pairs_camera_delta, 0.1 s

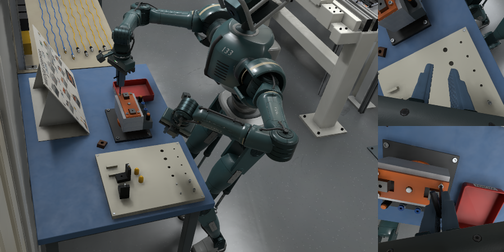R -271 -171 1688, -13 75 65, -70 -53 47, 5. L -65 22 1503, -29 34 89, 86 50 8, 24. Base. Camera 1155, 13 -75 -65

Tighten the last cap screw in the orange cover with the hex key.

R: position x=-1 y=+3 z=+3 rotation rx=-3.4 ry=+18.9 rz=+16.3 grip=-5 | L: position x=-1 y=+0 z=+0 | base forward=+0 left=+0 turn_left=+0.0
